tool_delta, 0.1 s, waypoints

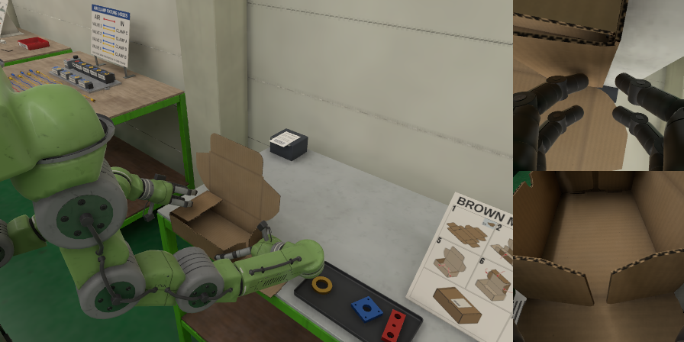R -41 786 813, -67 42 61, 67 0 74, 126, tips 18 -90 136, 18 92 135, -18 92 135, -18 -91 136. L -215 711 956, 61 56 56, -75 17 64, 24, tips 19 23 147, 18 -17 145, -18 -23 147, -18 23 147. Base. Camera 1614, 0 54 84, 100 0 0

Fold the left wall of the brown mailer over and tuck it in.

R500500501502500499500t501500500i500497502m500500499r500500500 L514497512496500507511t500502500i500489503m500498500r500502500 B500500500
